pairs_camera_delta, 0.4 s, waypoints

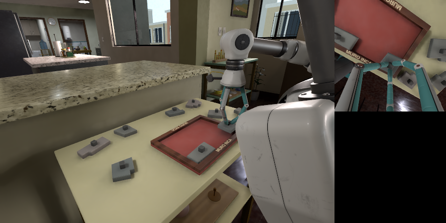R 242 38 662, 4 92 39, 71 -30 64, 13, tips 0 -12 198, 12 6 199, -12 6 199. Base. Camera 1104, -4 -92 -39

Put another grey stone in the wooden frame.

position x=+1 y=+12 z=+5 grip=-13 thumb thumb_x=+0 thumb_y=+8 thumb_z=-3 index index_x=-17 index_y=-7 index_z=-7 middle middle_x=+17 middle_y=-6 middle_z=-6 | base forward=+0 left=+0 turn_left=+0.0
